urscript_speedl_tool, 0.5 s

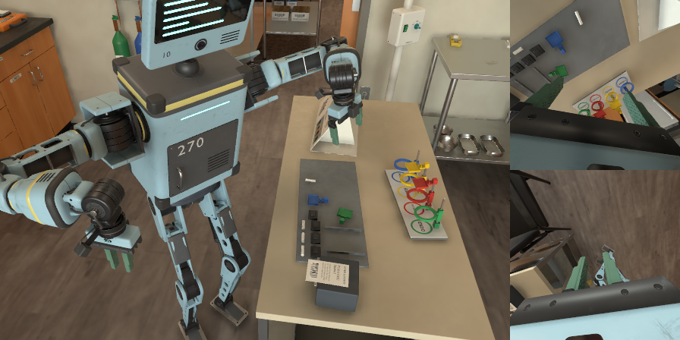R -331 787 662, -1 100 -1, -97 -1 25, 29. L 298 726 1164, 22 97 8, 72 -22 66, 110. Base. Camera 992, -1 60 80, 100 1 0

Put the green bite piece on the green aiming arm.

speedl(in_tool([0.000, 0.000, 0.000, 0.00, 0.00, 0.00]), a=5) # right
rq_move(188) # right
speedl(in_tool([0.000, 0.000, 0.000, 0.00, 0.00, 0.00]), a=5) # left
rq_move(0) # left
set_base([0.001, 0.000, -0.379])
